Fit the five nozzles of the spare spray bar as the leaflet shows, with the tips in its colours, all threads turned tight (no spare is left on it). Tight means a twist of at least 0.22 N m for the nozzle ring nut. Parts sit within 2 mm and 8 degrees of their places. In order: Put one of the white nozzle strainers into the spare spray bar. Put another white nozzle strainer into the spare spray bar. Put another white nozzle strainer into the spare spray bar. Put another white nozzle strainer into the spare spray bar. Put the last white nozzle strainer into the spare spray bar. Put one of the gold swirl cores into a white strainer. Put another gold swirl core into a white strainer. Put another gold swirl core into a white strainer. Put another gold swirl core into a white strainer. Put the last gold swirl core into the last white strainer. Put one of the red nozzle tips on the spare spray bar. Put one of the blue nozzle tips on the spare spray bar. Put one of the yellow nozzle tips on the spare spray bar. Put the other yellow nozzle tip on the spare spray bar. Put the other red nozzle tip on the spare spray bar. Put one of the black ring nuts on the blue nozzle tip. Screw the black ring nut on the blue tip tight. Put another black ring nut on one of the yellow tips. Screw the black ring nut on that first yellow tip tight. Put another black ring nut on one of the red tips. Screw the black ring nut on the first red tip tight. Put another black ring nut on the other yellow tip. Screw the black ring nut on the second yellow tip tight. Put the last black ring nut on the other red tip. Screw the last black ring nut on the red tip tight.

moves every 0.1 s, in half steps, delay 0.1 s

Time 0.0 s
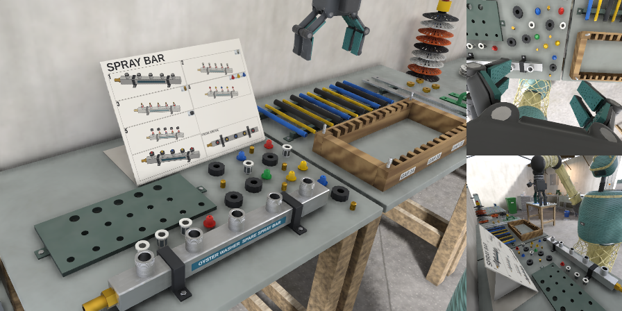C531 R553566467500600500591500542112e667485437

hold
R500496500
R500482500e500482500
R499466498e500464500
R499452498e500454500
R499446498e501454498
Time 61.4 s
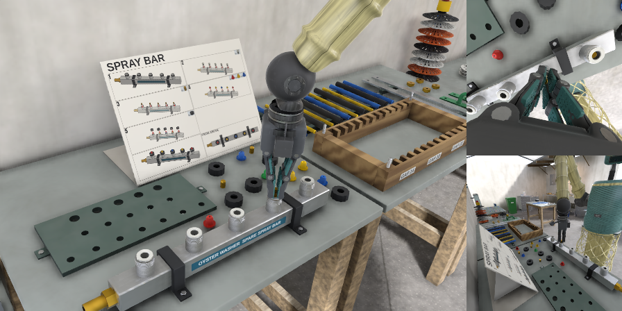C531 R530623429500600500599500484006e603471426

R499508498500524500500e487498483
R500502500
hold
hold
R500500500500500500513
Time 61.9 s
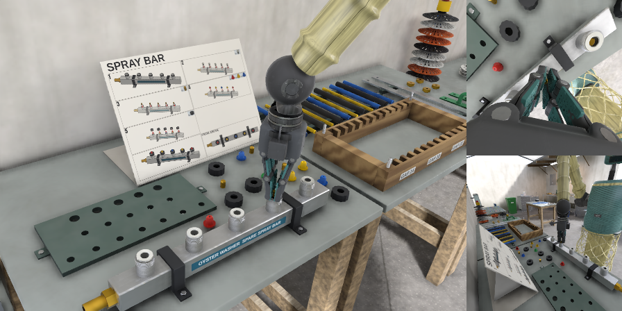C531 R530624430500600500595500469006e602471424

hold
hold
hold
R500498500
R501488504500498500500
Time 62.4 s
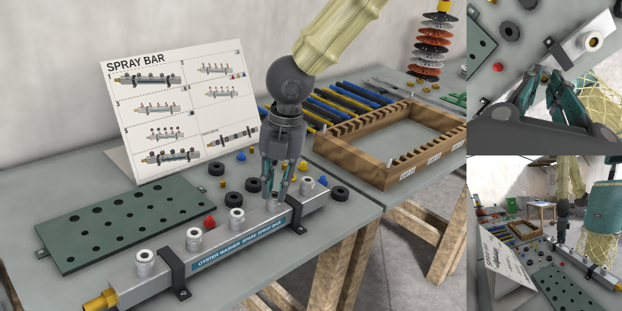C531 R530624430500600500595500469019e602471424

R504480513500496500500
R508482537500488500500
R513492561500478500506
R518506580500468500500e541526572
R520514592500460500507e547538585
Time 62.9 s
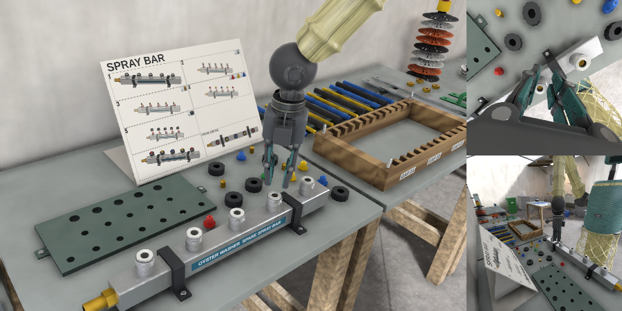C531 R532622442500600500599500485025e610473434

R521518596500454500500e549544586
R523522595500450500500e549548584
R520524594502450499500e547550578
R520528592502452499500
R522530592500454500500
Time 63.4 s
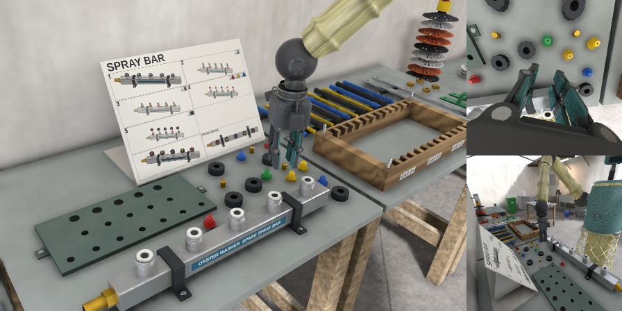C531 R538628468500600500595500530030e623487457

R521530590500458500500
R518532580502464501500e534552553
R513530567502472501500
R509526545502484499500
R505518524500494500500
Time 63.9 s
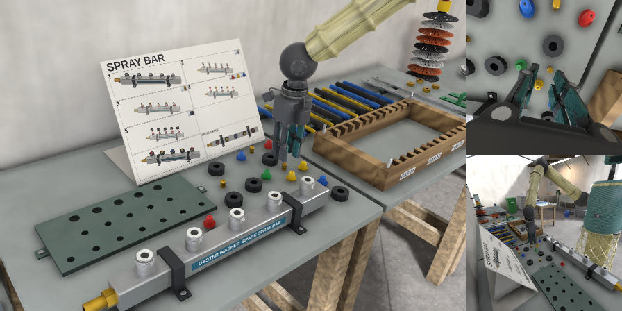C531 R543636488500600499582500557030e631500470

R500508508
hold
R501500498502500499500
hold
hold
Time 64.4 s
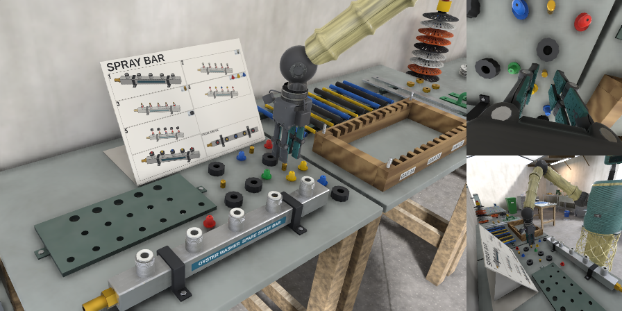C531 R543637489500600500582500557030e631501470

hold
hold
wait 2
R500512500500480500492
R501524502500464500500
R501530502500474500500
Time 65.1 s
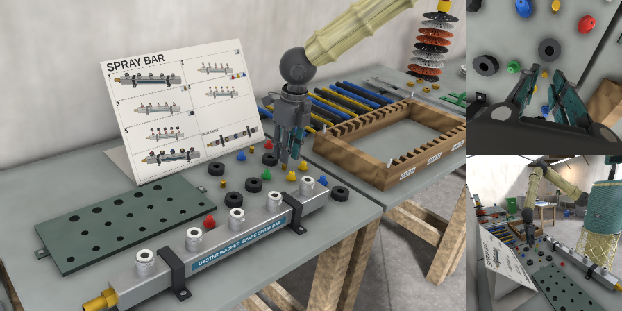C531 R543640489500600500573500568022e631503472

R500526500e499520513
R501518498500498500500e499516511
R501512498500500500478e497508505
Re498502501
hold
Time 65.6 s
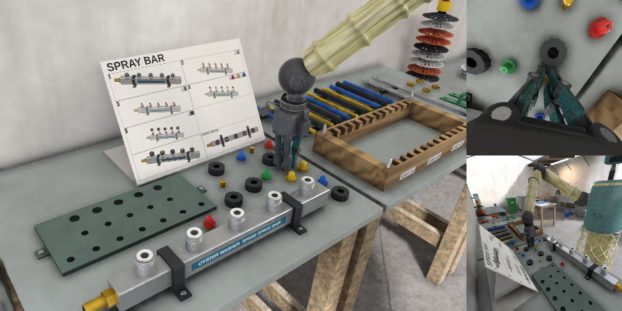C531 R543644490500600500571500571007e631506474

hold
R500498500
R500484500
R498468499
R493460483500504500500
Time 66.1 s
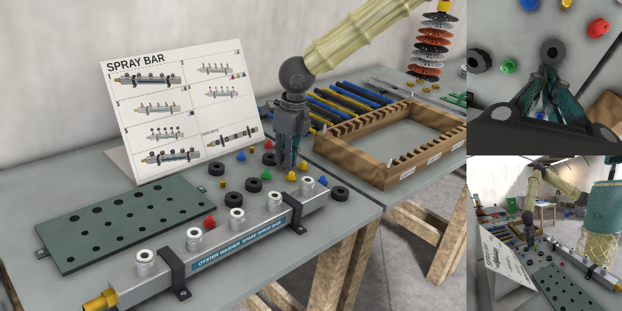C531 R543641490500600500571500571006e632505473

R486460466500508500500
R473460441500516500500
R463460421500526500500e465454456
R459462408500532500500e454452448
R458464404500534500500e451452443
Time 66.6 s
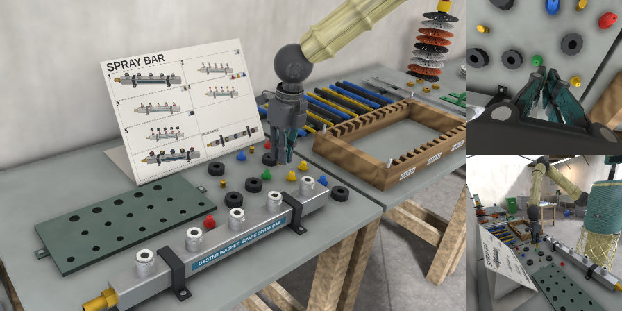C531 R536631473500600501583500556006e625493463

R458466404498536501500e447452438
R459470406498538499500e449456435
R458472404500538500500e448458432
R458474404500536500500
R458474402498536501500
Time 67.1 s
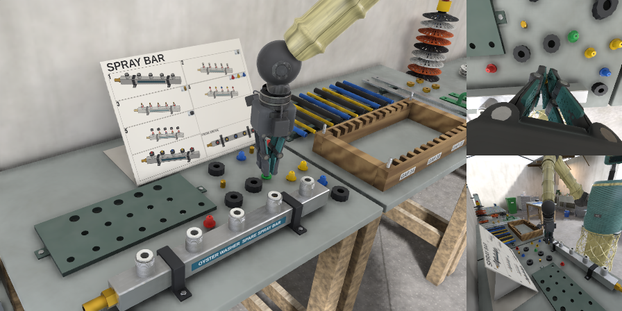C531 R525623447500600501597500525006e610481444

R459476406498534501500e453470428
R462482411500528500500e457478435
R465488420500522500500
R476492442498514501500
R483496463
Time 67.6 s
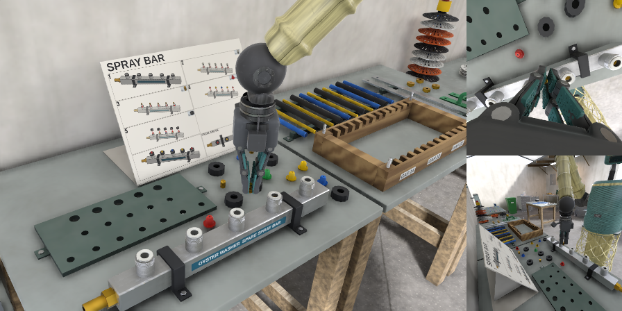C531 R515619425500600500600500501006e598475426

R494500485
R499500496500500500500
R500500500
hold
hold
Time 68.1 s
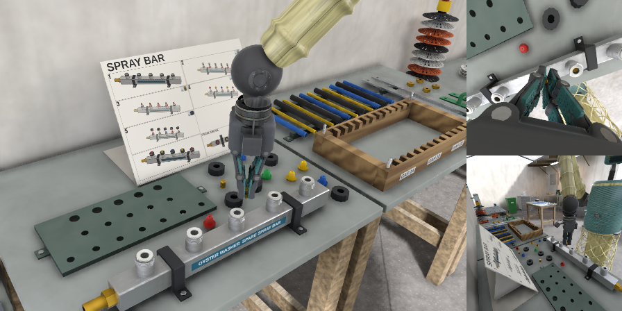C531 R514619423500600500600500500006e597475425

hold
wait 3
R493500483
R486500466
R483502461
R484504465
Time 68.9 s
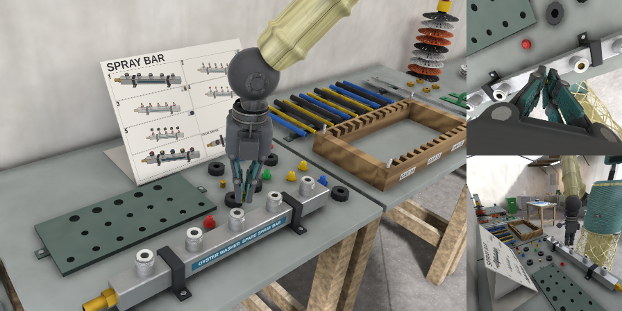C531 R512619417500600500600500500006e594474421

R491508476
R496510487500504500500e491504496
R498510494500524500500
R499510498500544500500
R499508498500552500500
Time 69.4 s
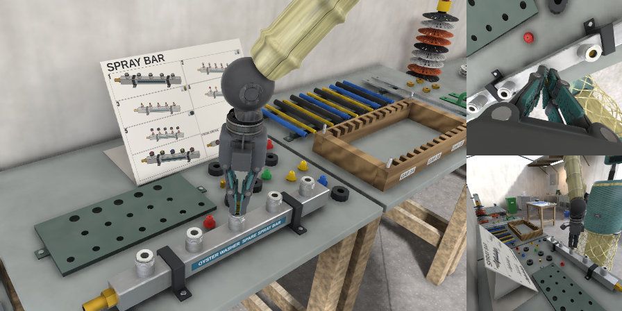C531 R510622414500600500599500483006e590474416

R499508498500554500500
R500510500500550500500e482496466
R500512500500542500500e484500473
R500508500500524500500e489500484
Re496500493
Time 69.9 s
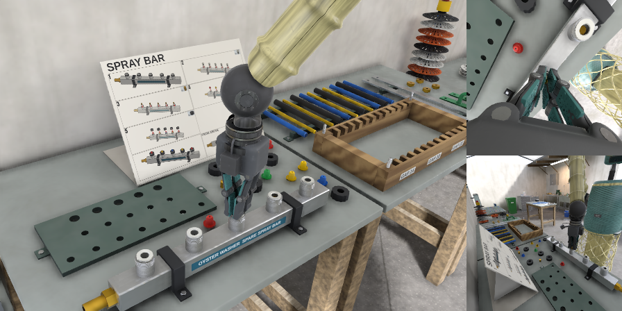C531 R510624414500600500584500446006e586473408

R500498500
hold
R500500500500500500513
R500500500
hold
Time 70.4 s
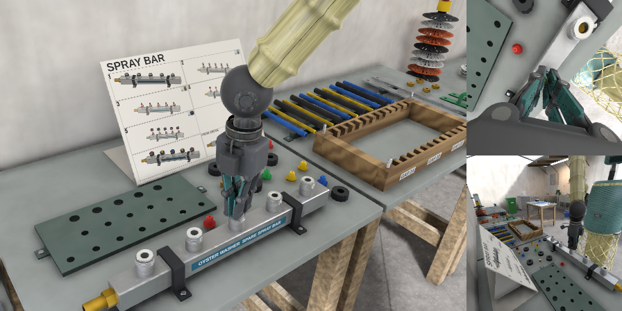C531 R510624414500600500584500446019e585473408

hold
R500498500
R500488508
R502480522
R508482552500502500500
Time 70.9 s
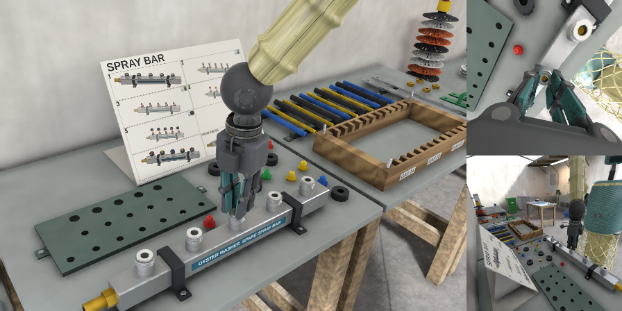C531 R510622416500600500584500446019e587472409

R511492578500504500504e521506546
R511502599500506500500e521514561
R513508606500506500500e519520561
R514510608502508499500e517522560
R514514608502508499507e514526558
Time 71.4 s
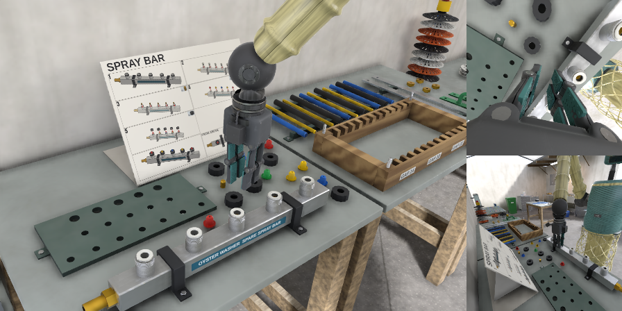C531 R514622442500600500581499441023e593477424

R513514606500508500500
R513516606500508500500
R514516608502508501500
R514520608502508501500e511536555
R513520606502508499500e514540556
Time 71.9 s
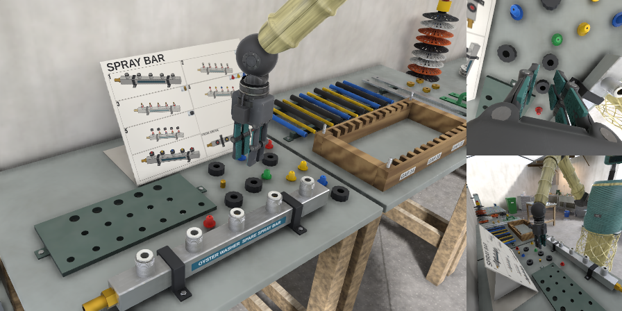C531 R517627472500600499576500435030e597485440

R513522606502508499500e511542553
R513524606502508499500
R513524604502506499500
R511526597501504502500
R509526585501504502500
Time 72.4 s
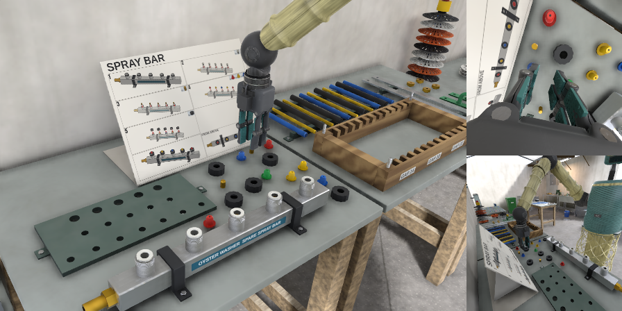C531 R521633500500600499572499431030e600498454

R509522560e505534532
R505518534502502499500e502524520
R502508514
hold
hold
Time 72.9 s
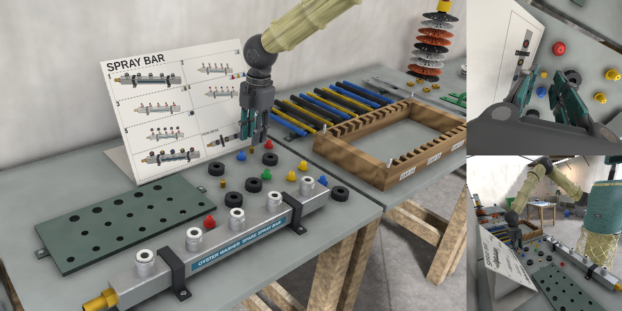C531 R522637509500600500571500430030e600504459

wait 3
R498498499
hold
hold
R499500498
hold
hold
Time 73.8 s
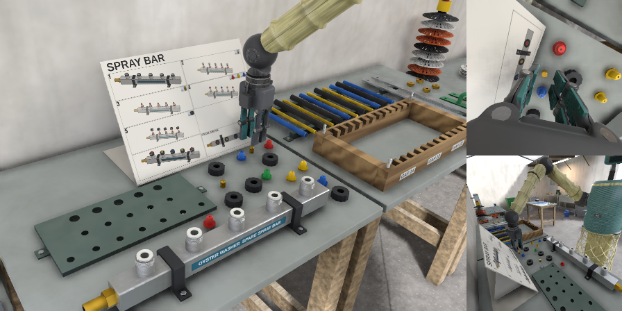C531 R522637509500600500571500430030e600503459

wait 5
R501512498
R501524498
R500530500
R500526500
R499520498
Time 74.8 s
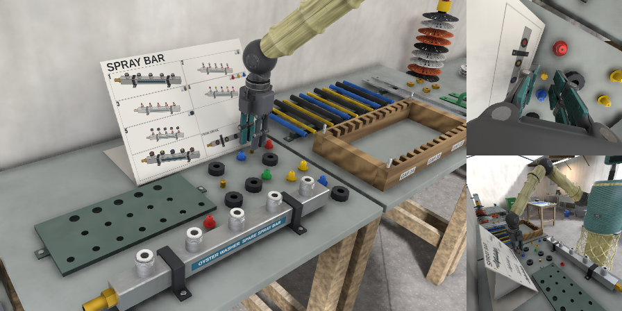C531 R522642509500600500571500430030e598506460

R499512498
hold
hold
R500500500500500500470
hold
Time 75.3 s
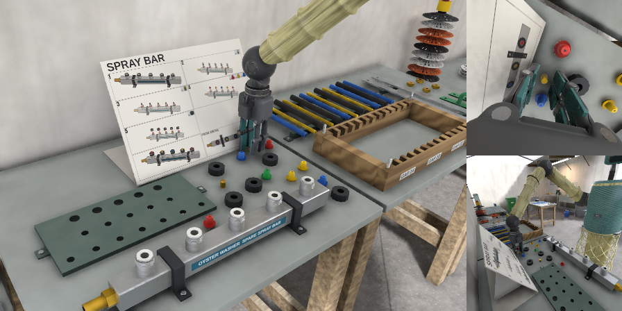C531 R522644509500600500571500430030e597507460

hold
hold
R499496498
R499482498
R499468496
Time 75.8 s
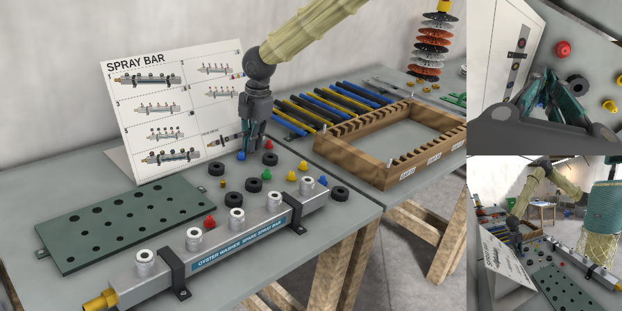C531 R522644509500600500571500430006e598507460

R496462485500498500500
R493466467500496500500e508474485
R483468440500490500500e501466475
R477470419500486500500e492462465
R473470406500484500500e488460458
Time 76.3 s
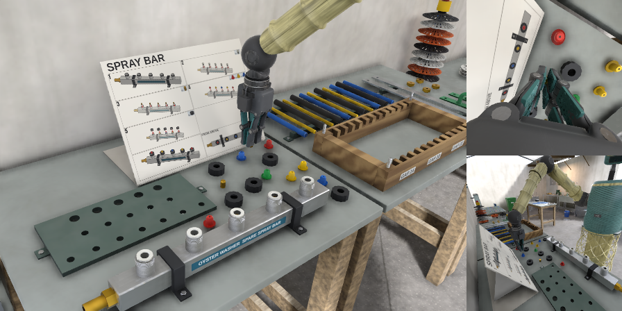C531 R520635500500600500575500433006e598498453

R472472400500482500500e488464458
R472474402500480500500e486466458
R472476402498478499500e487470460
R470478400498478499500e487472462
R471480398498478501500e487476460
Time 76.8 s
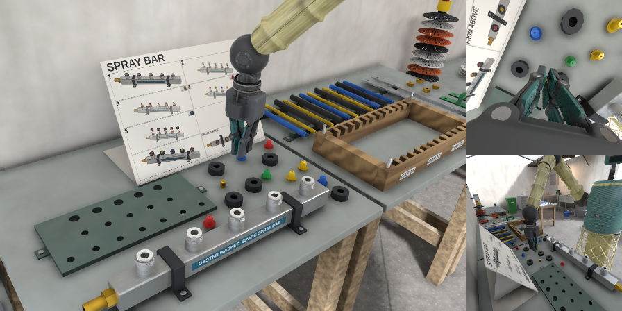C531 R512628473500600500586500448006e594489441

R471478398500476500500e486476458
R472478400500476500500
R472480400498476501500
R472482400498478501500
R471484398500478500500e481486462
